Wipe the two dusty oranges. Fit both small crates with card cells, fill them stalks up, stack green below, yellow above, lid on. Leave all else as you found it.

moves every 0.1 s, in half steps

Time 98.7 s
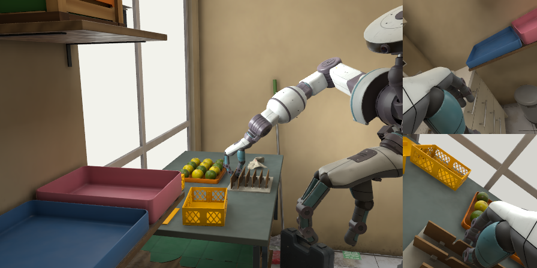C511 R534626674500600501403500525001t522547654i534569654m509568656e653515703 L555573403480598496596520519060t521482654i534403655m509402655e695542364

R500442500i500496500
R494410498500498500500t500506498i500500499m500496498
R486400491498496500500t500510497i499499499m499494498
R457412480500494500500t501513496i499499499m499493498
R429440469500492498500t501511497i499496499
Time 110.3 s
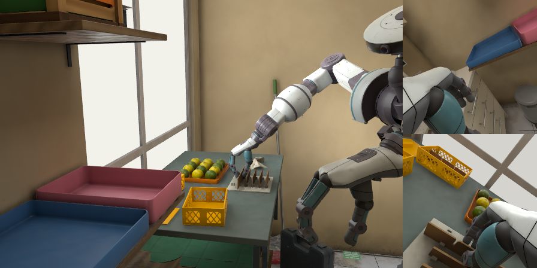C511 R541627672499600500403499525009t522544653i533574654m509573654e657510702 L555573403480598496596520519060t521482654i534403655m509402655e695542364

Ri500496500m500495500
R500500500t500503500i500496500m500495500
Rt500504500i500496500m500495500
R500496500t500499500i500496500m500500499
R500474500i500496500m500501499
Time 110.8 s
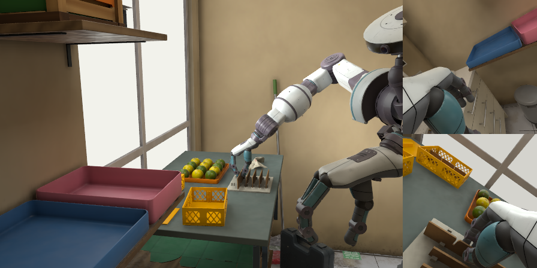C511 R541626672499600500403499525001t522547654i534568654m509568655e657510702 L555573403480598496596520519060t521482654i534403655m509402655e695542364

R500446500t500503499i500501500m500498499
R498414496t500508498i500500499m500495499
R495402486500496498500t501512497i499499499m499494499
R481412461500492498500t501511497i499496499m499495498
R469436433500488500500i499495498e488506502
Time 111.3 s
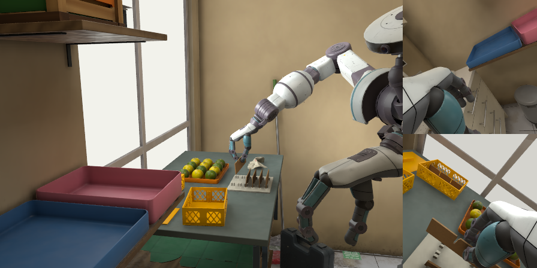C511 R540609670500600500403500524000t522549653i534569655m509567655e660498699 L555573403480598496596520519060t521482654i534403655m509402655e695542364

R457468412500486500500
R454488404500486500500m500495498
R454500400500488498500
R454498400500488500500
R457498410500490500500
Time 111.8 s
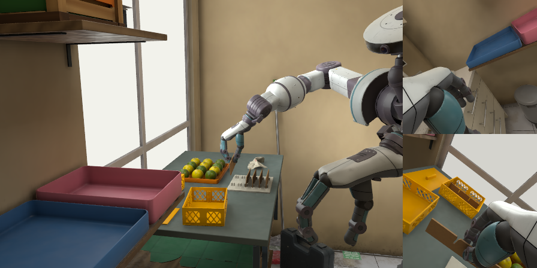C511 R528602644500600500401500511000t522549653i534568654m509567655e649522704 L555573403480598496596520519060t521482654i534403655m509402655e695542364

R463498421500490502500
R465498425500490502500e439664484
R463498421500490500500e429654471
R459496412500490500500e414640457
R456498406500490500500
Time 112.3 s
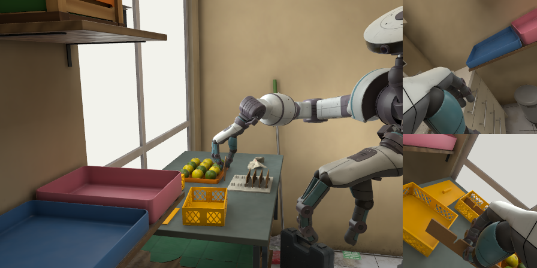C511 R520602626500600500400500504000t522549653i534568654m509567655e631563699 L555573403480598496596520519060t521482654i534403655m509402655e695542364

R454498400502488500500
R454496398502488500500
R454496396500488500500
R454498398500488500500
R456502400500488500500
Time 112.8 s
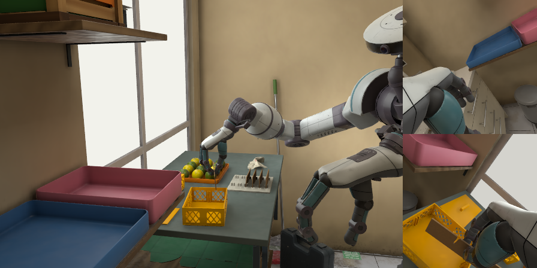C511 R508601600501600500400501493000t522549653i534568654m509567655e605586680 L555573403480598496596520519060t521482654i534403655m509402655e695542364

R463520419500490502500
R472540439500492502500e466528459
R485548465
R495542486
R500528498
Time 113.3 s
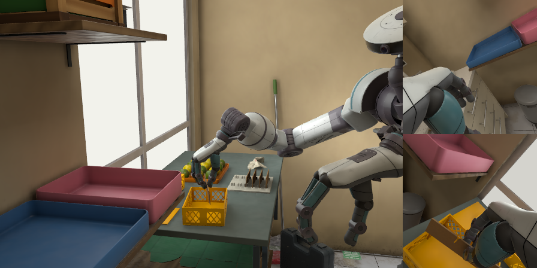C511 R501608583500600501401501487000t522549653i534568654m509567655e597593670 L555573403480598496596520519060t521482654i534403655m509402655e695542364

Rt500509497i499496499m499494497
hold
hold
R498496504500492508500
R498494510499484514500
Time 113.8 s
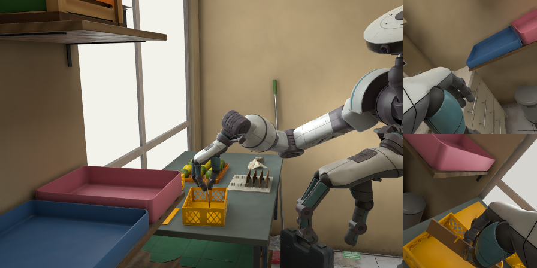C511 R500611583498600501401498485000t522548653i533569654m509566654e598593671 L555573403480598496596520519060t521482654i534403655m509402655e695542364

R500498510498488512500
R500506506
R500514500500506502500
R498516498500512500500
R500512498500520500500
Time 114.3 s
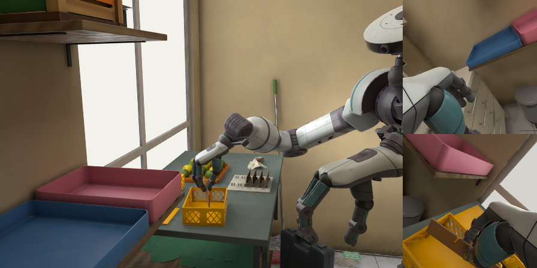C511 R500612585493600500402493484000t522548653i533569654m509566654e602594673 L555573403480598496596520519060t521482654i534403655m509402655e695542364

R500508500500526500500
R500508500500528500500
R500506498500524500500
R500506498502514500500
R500506500
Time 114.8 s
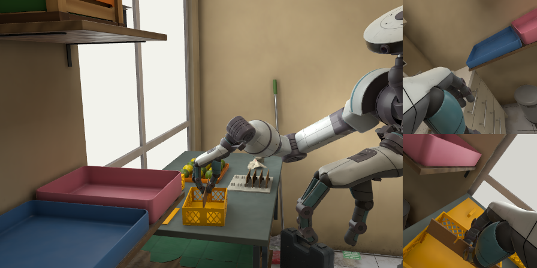C511 R500614585493600501400493503000t522548653i533569654m509566654e600598669 L555573403480598496596520519060t521482654i534403655m509402655e695542364

R498506502
R498506502
hold
R502502498
hold
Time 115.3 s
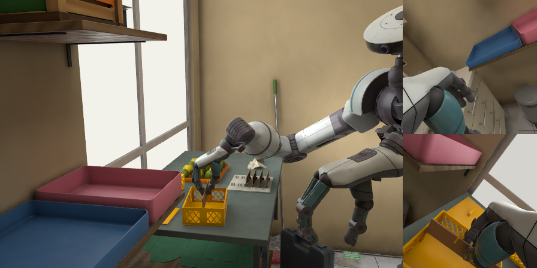C511 R500615585493600502400493504000t522548653i533569654m509566654e600599669 L555573403480598496596520519060t521482654i534403655m509402655e695542364

hold
hold
R500502500
R498502500
R498504500
R500506500
